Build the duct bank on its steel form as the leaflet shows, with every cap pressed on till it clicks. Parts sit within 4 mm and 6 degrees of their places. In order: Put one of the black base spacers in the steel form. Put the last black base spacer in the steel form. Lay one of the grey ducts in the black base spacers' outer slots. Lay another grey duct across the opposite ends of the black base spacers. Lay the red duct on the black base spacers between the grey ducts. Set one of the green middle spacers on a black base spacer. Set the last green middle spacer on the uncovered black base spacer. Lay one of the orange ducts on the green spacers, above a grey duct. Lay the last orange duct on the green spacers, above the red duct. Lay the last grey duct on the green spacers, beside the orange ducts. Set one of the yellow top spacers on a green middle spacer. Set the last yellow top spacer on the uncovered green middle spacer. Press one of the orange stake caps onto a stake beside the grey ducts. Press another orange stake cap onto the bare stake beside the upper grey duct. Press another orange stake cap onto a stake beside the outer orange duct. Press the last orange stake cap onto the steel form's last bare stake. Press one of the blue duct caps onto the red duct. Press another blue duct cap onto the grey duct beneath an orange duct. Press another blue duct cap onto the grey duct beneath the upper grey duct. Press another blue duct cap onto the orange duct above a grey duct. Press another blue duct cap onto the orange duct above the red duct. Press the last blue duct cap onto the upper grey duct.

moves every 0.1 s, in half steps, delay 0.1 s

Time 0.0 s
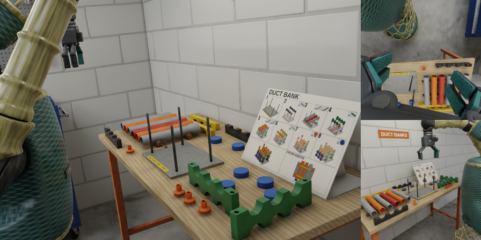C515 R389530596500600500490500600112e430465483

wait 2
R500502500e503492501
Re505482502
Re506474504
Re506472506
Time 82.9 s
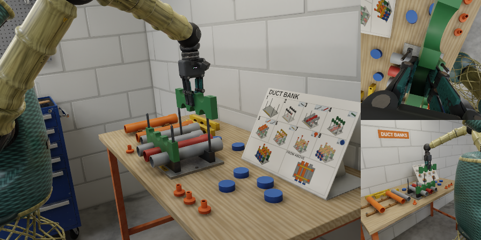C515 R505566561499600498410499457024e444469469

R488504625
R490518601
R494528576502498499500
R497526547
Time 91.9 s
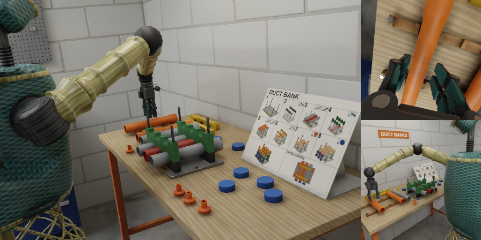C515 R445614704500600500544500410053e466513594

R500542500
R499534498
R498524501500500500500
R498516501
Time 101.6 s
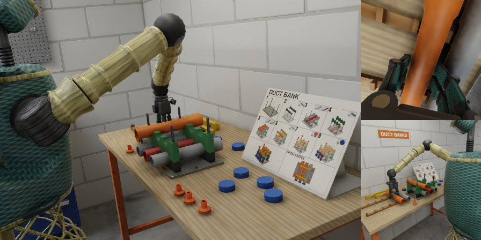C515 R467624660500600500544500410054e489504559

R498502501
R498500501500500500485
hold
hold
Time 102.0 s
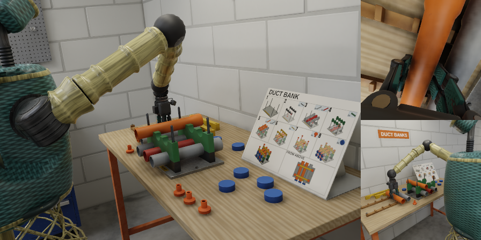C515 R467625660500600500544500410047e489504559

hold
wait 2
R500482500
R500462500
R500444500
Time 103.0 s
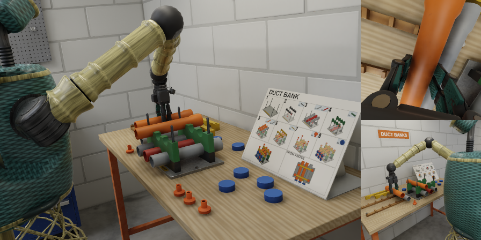C515 R468606658500600500544500410047e488495551

R512390447
R515388432
R518400418
R523416406
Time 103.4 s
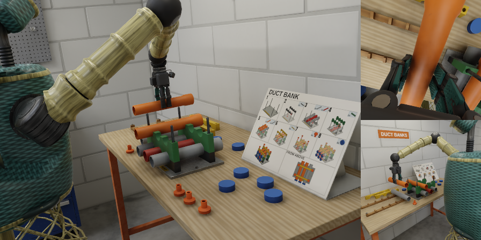C515 R471583644500600500544500410047e488484531

R525428392
R527446381
R529462376
R531476373
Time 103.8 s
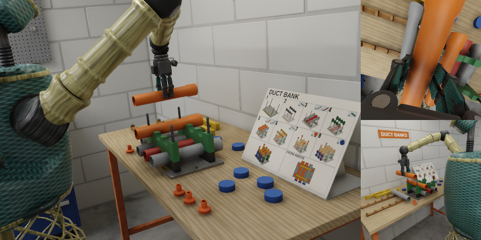C515 R477570619500600501544500410047e489480503

R530486371
R528502378
R525516388
R521530413
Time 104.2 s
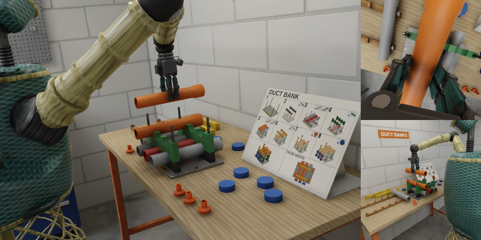C515 R483570592500600501544500410047e489486475

R515536438e507536440
R509530463
R503522478
hold
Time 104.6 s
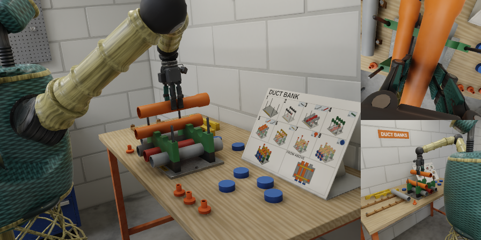C515 R485577583500600500544500410047e490491465

R497502499
hold
hold
R500514500
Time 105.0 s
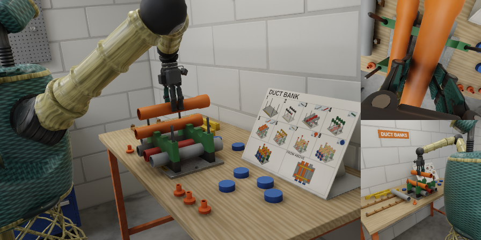C515 R485577582500600500544500410047e491492465

R500532500
R499556503
R499570503
R500566500
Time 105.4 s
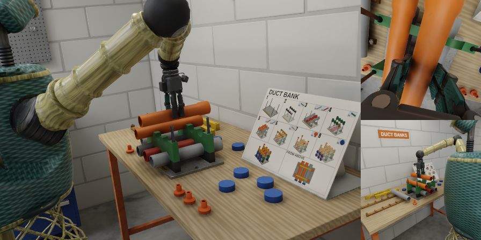C515 R485589582500600499544499410047e493494468

R500550500
R497540499
R498532501
R500524500
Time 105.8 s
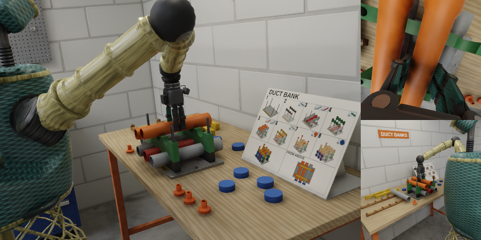C515 R485599582500600500544500410047e496497471

R500518500
R500508500
R498502501500500500510
hold
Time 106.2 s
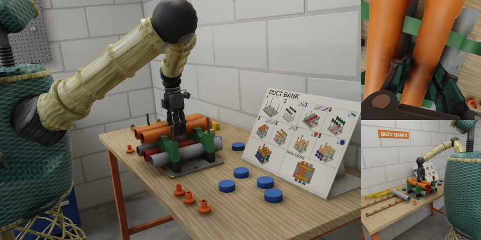C515 R485602582500600500544500410047e496498472

hold
hold
hold
hold
R500480500e497500492
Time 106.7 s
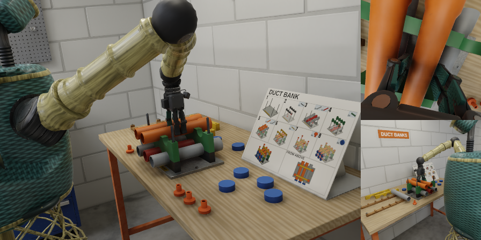C515 R485602582500600500544500410058e496498472

R500458500e493494486
R500444500
R498438501
R487438505
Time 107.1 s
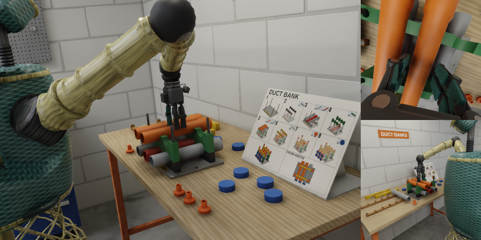C515 R485592582500600500544500410058e494495468

R468438511
R448430533
R436426560500500500496
R441458592
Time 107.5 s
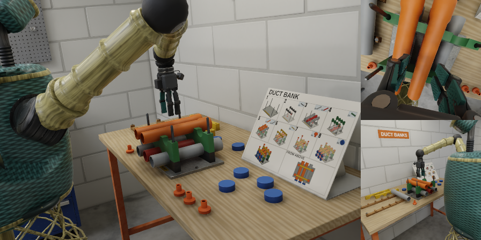C515 R477577587500600500544500410058e489486474

R452498618e498464632
R467534627e507486650
R480556627e508504647
R492570619e510520640
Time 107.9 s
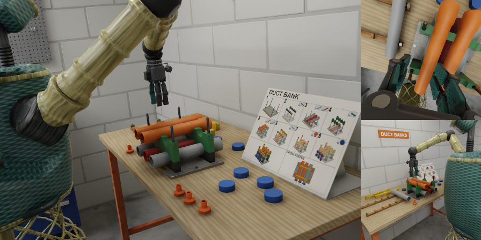C515 R468579612500600499544499410054e489481505

R504582611
R516592602
R523592587
R526582565
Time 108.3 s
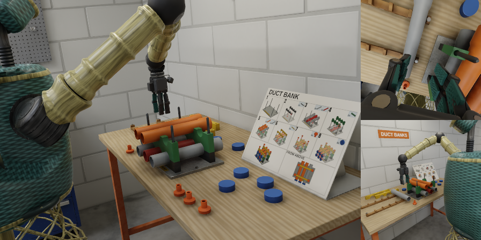C515 R469596635500600499544499410054e492489531

R526566544
R520546527
R514530516
hold
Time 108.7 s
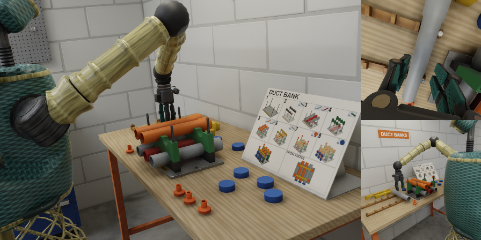C515 R473608644500600499544500410054e493495539

hold
R502500499
hold
hold
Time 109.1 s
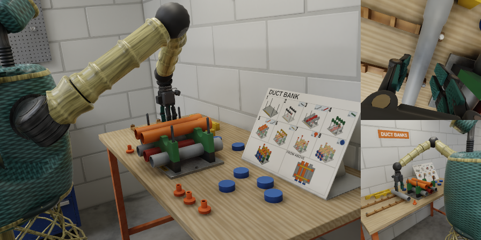C515 R474610645500600500544500410054e494496540

hold
R499514498
R499528498
R500542500498500501500
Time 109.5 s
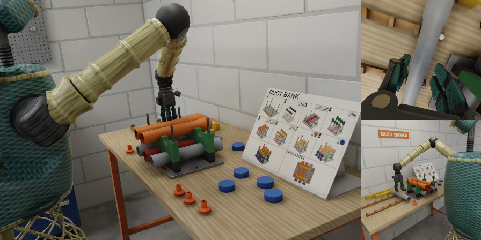C515 R474613645500600500544500410054e494498541

R501548502
R498546501
R500534500
R500524500
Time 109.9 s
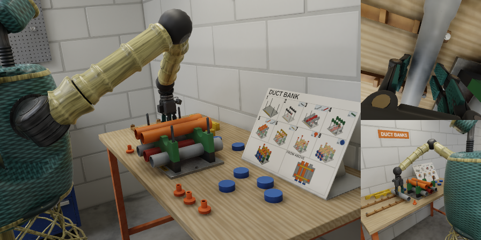C515 R474622645500600499544499410054e495502544

R498518501
hold
hold
R500498500500500500485
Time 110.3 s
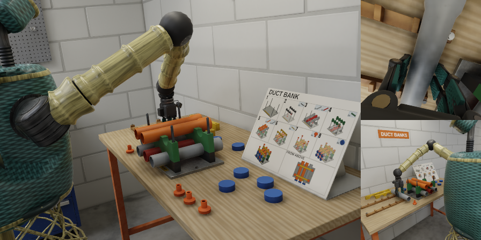C515 R474625645500600499544499410054e495503545

hold
hold
hold
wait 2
R500484500
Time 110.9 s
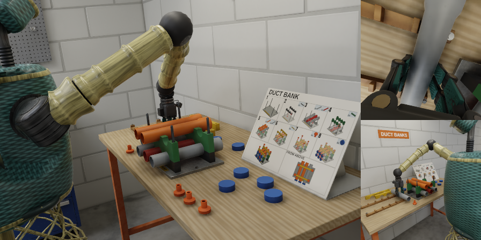C515 R474625645500600499544499410047e495503545

R500464500
R498442501
R497430499
R500424494
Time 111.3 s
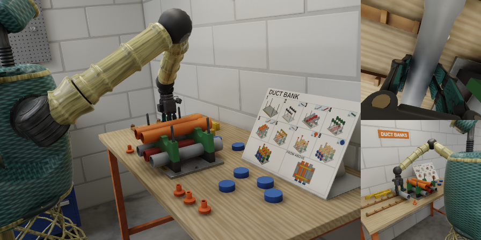C515 R474618645500600499544499410047e495500543

R503420484
R507402472
R509386463
R511378452
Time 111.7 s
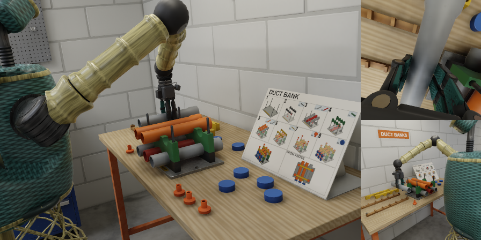C515 R475596641500600499544500410047e492489529

R514384442
R518394428
R519406413
R524424397
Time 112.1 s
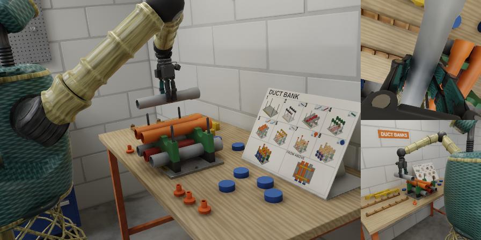C515 R479572627500600500544500410047e489481508

R526444385
R530468378e502518368
R531486375e503532368
R531504375
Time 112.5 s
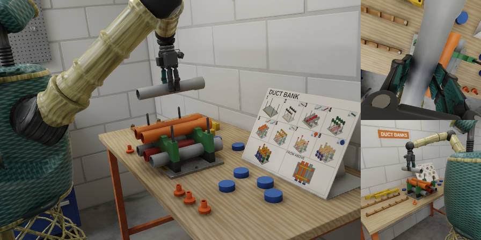C515 R485562602500600500544500410047e489484479

R529516376
R527532387
R524546403
R519554426
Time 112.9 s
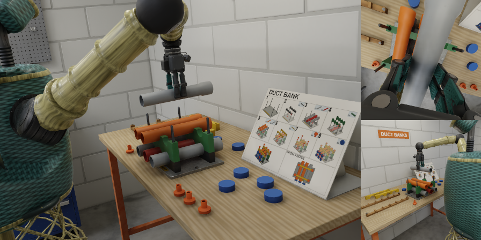C515 R490565579500600500544500410047e489492459

R512550449
R505538471
R501524485
hold
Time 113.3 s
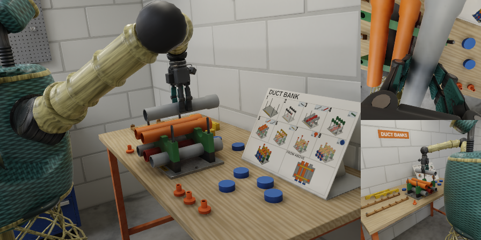C515 R493577566500600499544500410047e489502447

hold
R500498500
hold
R500502500
R499514503
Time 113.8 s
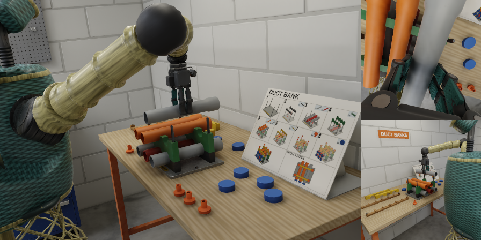C515 R493577565500600499544499410047e489503447

R499532503
R498554501e516524503
R500570500e518530504
R500566500e515522506
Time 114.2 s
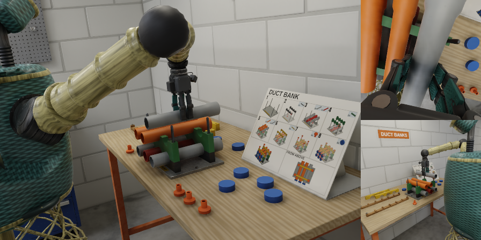C515 R493587566500600499544499410047e492507448

R498552501502500499500
R496540501
R498530501
R500524500
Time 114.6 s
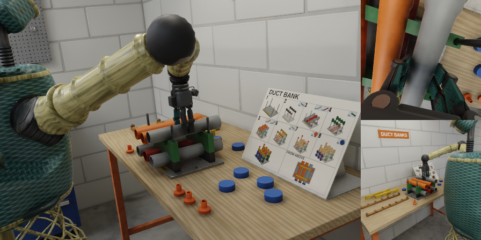C515 R493598566500600500544500410047e494510449

R498520501
hold
R498500501500500500510
R500500500
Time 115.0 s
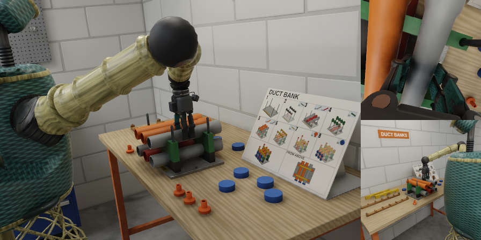C515 R493602566500600500544500410047e495510450

hold
hold
hold
hold
R498478501
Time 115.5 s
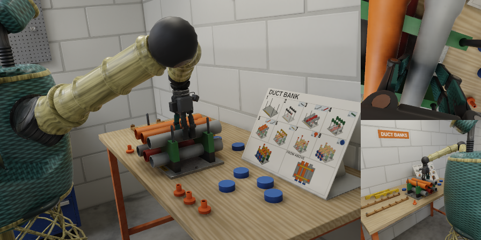C515 R493602565500600500544500410058e495510450

R498458501
R497444499
R498442501500498500500
R501444515500492500500
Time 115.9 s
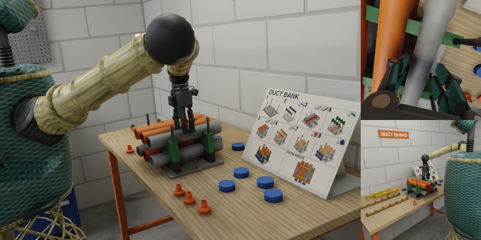C515 R493593565500600500544500410058e492507448

R506450536500486500500
R512444572498476501500
R515438600498464501500
R520448622500460500500e521460617
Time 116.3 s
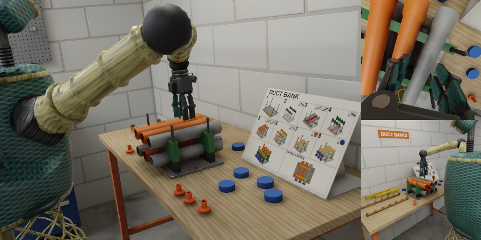C515 R495580576500600499557500418058e493498462

R522464632502458499495e524474627
R525484635502458499500e522484632
R524496640502458499500e519494635
R522506638502460499500e516508634
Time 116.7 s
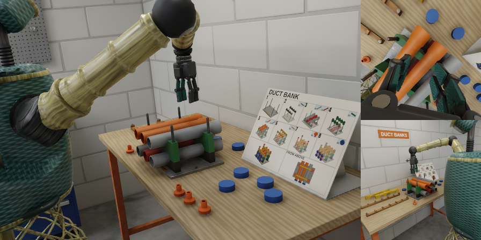C515 R500574605499600499580500439053e498494491

R524512638502458499500
R526520637502458499500
R525526635503458497500
R523530636503458497500
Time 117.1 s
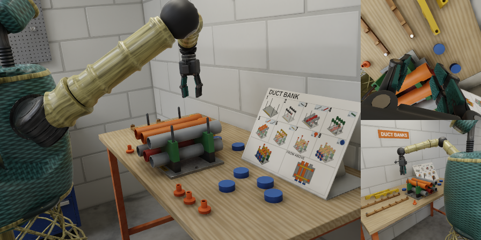C515 R505577635499600499594501467053e500499520

R522534634502458499500
R524540631502460499500
R526544631503458497500
R525552629503458497500
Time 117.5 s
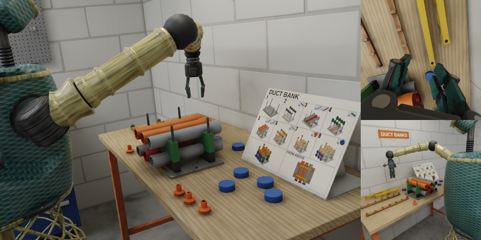C515 R510584665499600499600501499053e497511550

R523558623501460497500
R522566615501460497500
R520570603503462497500
R517566581503468497500
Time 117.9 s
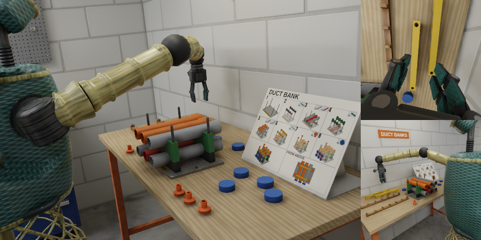C515 R515597691499600499595501530053e489529577

R514558559503476497500
R510542537501484497500
R506526519501490497500
R504512507
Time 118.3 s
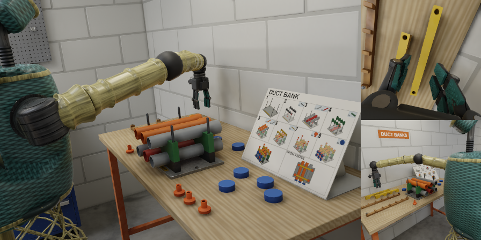C515 R517608703499600500589501545053e483539588

hold
R502500499
hold
R500504500
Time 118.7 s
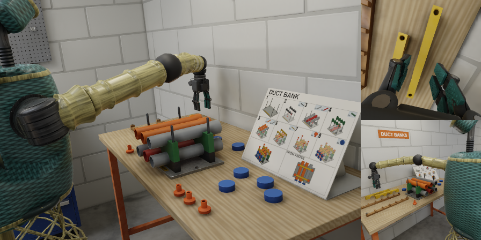C515 R517609704500600500589500546053e483540588

R500514500
R500528500
R500544500
R500554500
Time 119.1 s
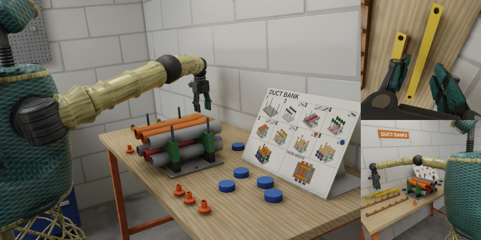C515 R517613704500600500589500546052e483543589

R500548500
R500536500
R500524500
R500516500
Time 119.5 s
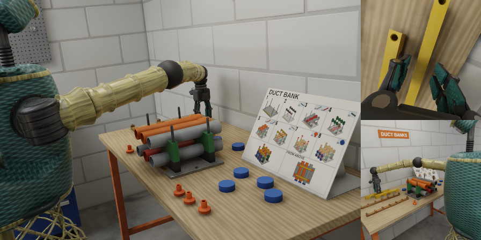C515 R517623704500600500589500546053e483547589

R500508500
hold
R500500500499500498464
hold
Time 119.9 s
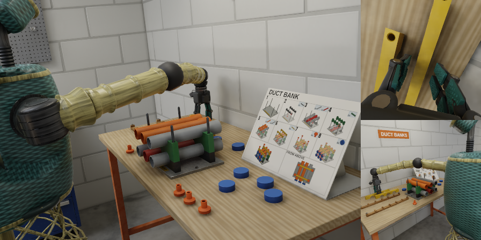C515 R517625704500600500589500546053e483548589

hold
hold
hold
hold
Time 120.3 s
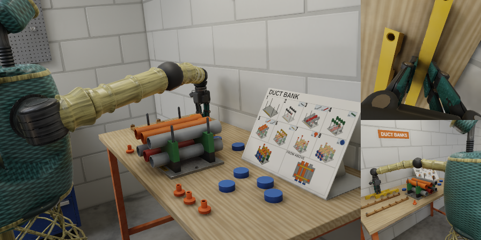C515 R517625704501600500589499546024e483548589

R498500501500500500492
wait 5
R500482500
R500466500
R499460496502498495500
R497460492505496490500
